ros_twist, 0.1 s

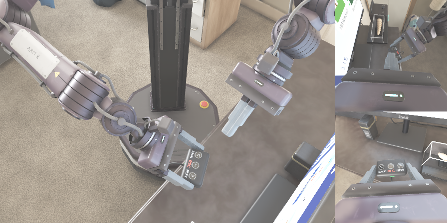R 578 3 993, 28 73 -62, 93 -36 0, 84. L 559 71 1114, 49 -55 -68, -75 -67 0, 0. Camera 874 -75 1672, -55 4 -84, 7 100 0

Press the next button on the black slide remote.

right_twist: {linear: {x: -0.065, y: 0.122, z: 0.110}, angular: {x: -0.01, y: 0.00, z: 0.41}}
right_gripper: {position: 0.075}
left_twist: {linear: {x: 0.044, y: -0.047, z: -0.071}, angular: {x: 0.00, y: 0.00, z: 0.00}}
left_gripper: {position: 0.000}
